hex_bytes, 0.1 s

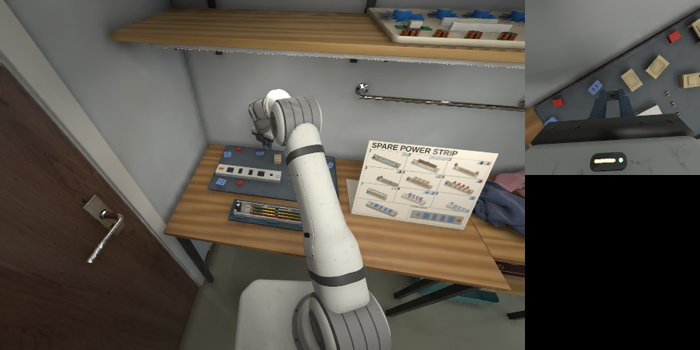R 23 624 763, 16 95 25, 83 1 -56, 21. Base. Camera 726, 0 74 67, 100 0 0

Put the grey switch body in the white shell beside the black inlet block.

7228687BE7A68178F1FFF800800800
